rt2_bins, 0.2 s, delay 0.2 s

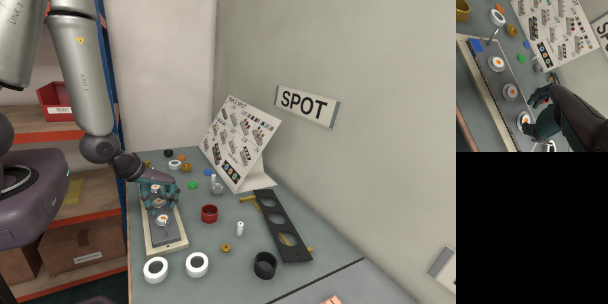R 368 14 65, 9 -24 -97, 91 42 -1, 37, tips 14 20 125, 24 73 126, 6 72 125, -10 40 60, -22 39 55. Base. Camera 320 -479 472, 40 81 -43, 91 -40 7

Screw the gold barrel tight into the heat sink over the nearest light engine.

0 128 163 131 135 132 126 92 128 128 128 128 128 128 128 128 128 128 129 129 128 128 129 128 128 128
